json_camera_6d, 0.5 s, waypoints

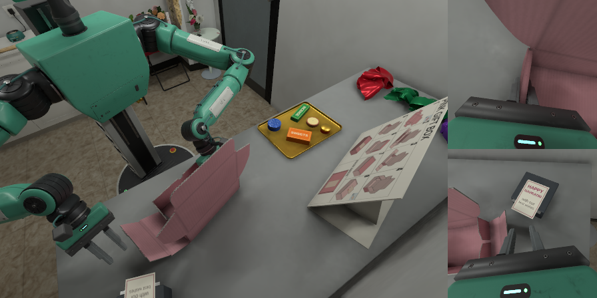R -271 258 543, 51 78 36, -65 63 -42, 30. L 11 100 784, 50 78 38, -65 63 -43, 11. Base. Camera 695, -9 -63 -77
{"right": {"position": [-0.271, 0.258, 0.543], "rotation": [0.559, 0.018, -0.829, -0.651, 0.629, -0.425], "gripper": 0.030}, "left": {"position": [0.011, 0.100, 0.784], "rotation": [0.573, 0.028, -0.819, -0.646, 0.630, -0.431], "gripper": 0.011}, "base": [0.000, 0.000, 0.000]}

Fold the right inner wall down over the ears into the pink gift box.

{"right": {"position": [-0.228, 0.258, 0.580], "rotation": [0.559, 0.019, -0.829, -0.651, 0.630, -0.425], "gripper": 0.036}, "left": {"position": [0.013, 0.107, 0.791], "rotation": [0.564, 0.010, -0.826, -0.646, 0.628, -0.433], "gripper": 0.010}, "base": [0.000, 0.000, 0.000]}
